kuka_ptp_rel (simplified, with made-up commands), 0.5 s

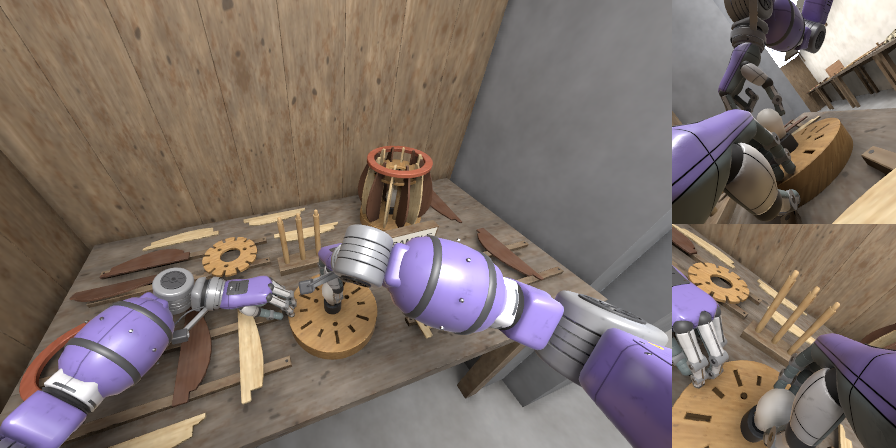R joints 71 28 -68 113 27 -83 57, 476 -12 108, 0 0 -100, 97 26 -1, 37, tips 14 17 124, 24 69 126, 5 69 125, -10 43 56. L joints 44 34 -31 76 114 -68 -90, 461 98 40, 6 -57 -82, -8 82 -57, 18, tips 15 -30 124, 24 -63 126, 6 -63 125, -10 -40 66. Torso joints 478. Base. Camera 148 -5 557, 77 -3 -64, -5 -100 0

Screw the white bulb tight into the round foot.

R: PTP_REL {A1 -0.89, A2 -9.92, A3 -0.26, A4 -5.39, A5 -9.74, A6 -20.85, A7 23.87}
R: GRIP(22.5)
R: SET_thumb({thumb_x 2.0, thumb_y 1.2, thumb_z -0.1})
L: PTP_REL {A1 -0.02, A2 -0.11, A3 -0.08, A4 -0.18, A5 -0.05, A6 0.02, A7 -0.08}
L: GRIP(17.0)
